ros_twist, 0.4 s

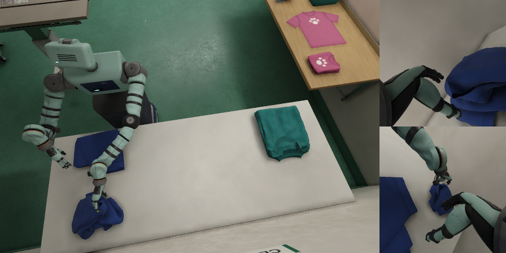R 544 -188 203, 8 -3 -100, 89 45 6, 65, tips 13 0 105, 18 78 106, 3 78 105. L 785 -30 115, 48 1 -88, -86 20 -47, 75, tips 13 4 104, 18 -83 106, 3 -83 105. Base. Camera 831 445 1147, -37 5 -93, 15 99 0

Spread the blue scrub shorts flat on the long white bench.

right_twist: {linear: {x: 0.000, y: 0.000, z: 0.000}, angular: {x: 0.00, y: 0.00, z: 0.00}}
right_gripper: {position: 0.065}
right_thumb: {thumb_x: 0.000, thumb_y: 0.000, thumb_z: 0.000}
right_index: {index_x: 0.000, index_y: 0.000, index_z: 0.000}
right_middle: {middle_x: 0.000, middle_y: 0.000, middle_z: 0.000}
left_twist: {linear: {x: 0.025, y: -0.008, z: -0.046}, angular: {x: 0.04, y: -0.13, z: -0.04}}
left_gripper: {position: 0.075}
left_thumb: {thumb_x: 0.000, thumb_y: 0.000, thumb_z: 0.000}
left_index: {index_x: 0.000, index_y: 0.000, index_z: 0.000}
left_middle: {middle_x: 0.000, middle_y: 0.000, middle_z: 0.000}
cmd_vel: {linear: {x: 0.000, y: 0.000}, angular: {z: 0.000}}
